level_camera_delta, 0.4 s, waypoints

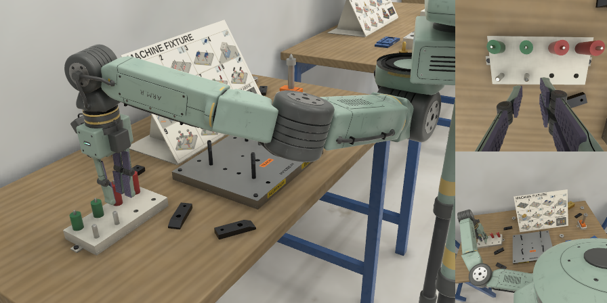R -243 483 807, 1 100 1, 59 -1 81, 26. Base. Camera 581, -3 45 89, 100 6 0

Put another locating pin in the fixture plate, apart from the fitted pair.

R494506494499500501500 B500500500
